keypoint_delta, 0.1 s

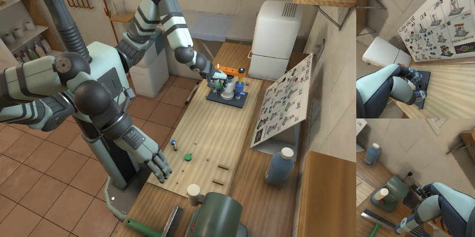R -109 466 277, 0 100 0, 82 0 -57, 81, tips 13 -10 103, 18 89 104, 3 90 105, -11 90 102. L 117 670 744, 0 100 0, -87 0 -49, 22, tips 13 -21 104, 20 -55 105, 6 -55 105, -8 -36 47. Base. Camera 883, -7 75 66, 100 9 0

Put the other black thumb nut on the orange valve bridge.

R500500501 L507489549514499506483499498t502485496i498510497m500505498r500501500 B500500500
